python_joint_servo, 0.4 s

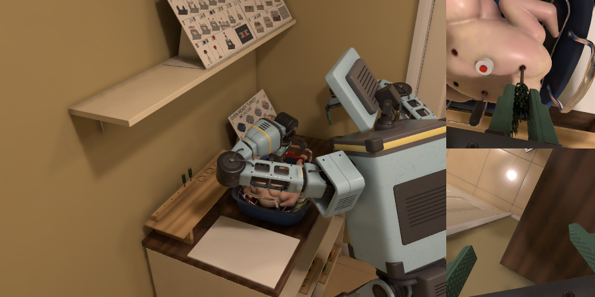R joints 128 17 -102 50 -71 109 -134, 593 -204 226, -27 -10 -96, 21 96 -16, 110. L joints 134 68 -87 139 -79 102 -71, 348 295 231, 15 12 -98, -62 78 0, 16. Torso joints 432. Base. Camera -855 936 1097, 82 -29 -49, -36 -93 -7
right.servo_j([2.239, 0.299, -1.779, 0.876, -1.235, 1.909, -2.332])
right.gripper.move(0.110)
left.servo_j([2.340, 1.188, -1.519, 2.419, -1.380, 1.786, -1.243])
left.gripper.move(0.016)
torso.move(0.432)
base.move(0.000, 0.000, 0.000)

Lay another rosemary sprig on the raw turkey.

left.servo_j([2.291, 1.202, -1.541, 2.449, -1.441, 1.753, -1.232])
left.gripper.move(0.014)
